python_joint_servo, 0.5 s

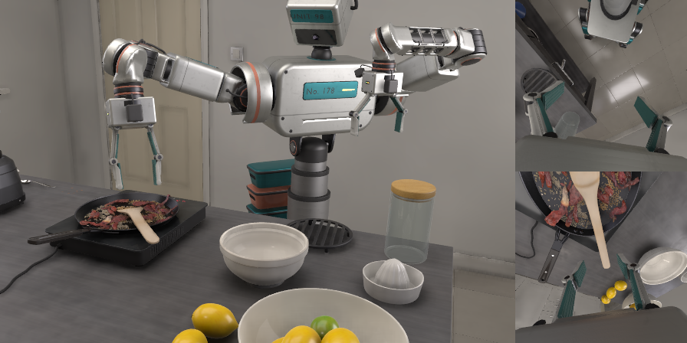R joints 0 109 3 79 -96 92 142, 504 -713 1047, 27 1 -96, -2 100 0, 70. L joints 121 11 -89 99 -98 111 -127, 421 -11 1083, -2 0 -100, 0 100 0, 144. Torso joints 247. Camera 1548 -882 1387, -87 38 -29, 40 92 2
right.servo_j([0.006, 1.898, 0.057, 1.385, -1.673, 1.601, 2.485])
right.gripper.move(0.070)
left.servo_j([2.119, 0.183, -1.562, 1.731, -1.715, 1.937, -2.215])
left.gripper.move(0.144)
torso.move(0.247)

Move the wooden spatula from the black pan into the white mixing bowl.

right.servo_j([0.306, 1.949, -0.153, 1.453, -1.609, 1.569, 2.489])
left.servo_j([2.263, 0.190, -1.542, 1.789, -1.675, 1.923, -2.154])
torso.move(0.200)
